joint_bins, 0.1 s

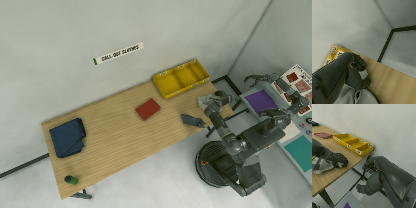R joints 53 82 -42 97 120 -55 -9, 470 -357 203, -2 49 -87, 92 34 17, 51, tips 15 14 124, 21 80 125, 4 80 125, -13 80 122, -27 82 109. L joints 92 -2 -113 79 46 -54 70, 532 -126 17, 15 11 -98, -85 52 -7, 41, tips 15 -20 124, 21 -76 125, 4 -77 125, -12 -77 122, -28 -79 109. Torso joints 261. Base. Camera -34 958 1736, 40 -24 -88, -45 -89 4

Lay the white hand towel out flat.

128 128 128 128 128 128 128 137 128 128 128 128 128 128 128 128 128 128 128 128 128 128 128 128 128 128 128 128 128 128 111 128 126 128 128 130 128 128 130 128 128 129 128 128 129 128 128 128 128 128
